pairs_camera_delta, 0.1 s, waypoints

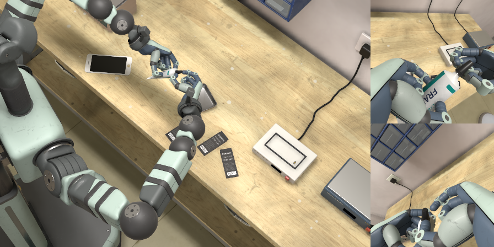R -20 -144 1742, -63 -68 38, 70 -29 65, 10, tips 14 23 91, 15 55 92, 5 36 60, -9 34 54. L -50 -136 1776, 28 96 -2, -72 20 -66, 19, tips 13 -17 91, 14 -59 92, 5 -38 53, -8 -36 46. Camera 1794, 3 -46 -89

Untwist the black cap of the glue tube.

R: position x=-1 y=+1 z=-1 rotation rx=+0.3 ry=+0.3 rz=+0.5 grip=+1 thumb thumb_x=+0 thumb_y=+1 thumb_z=+0 index index_x=+0 index_y=+0 index_z=+0 middle middle_x=+0 middle_y=+0 middle_z=+1 ring ring_x=+0 ring_y=+0 ring_z=+1 | L: position x=+0 y=+0 z=-1 rotation rx=-0.1 ry=+0.0 rz=+0.1 grip=-14 thumb thumb_x=+1 thumb_y=-6 thumb_z=-3 index index_x=+1 index_y=+9 index_z=-3 middle middle_x=+0 middle_y=+0 middle_z=+0 ring ring_x=+0 ring_y=+1 ring_z=+1
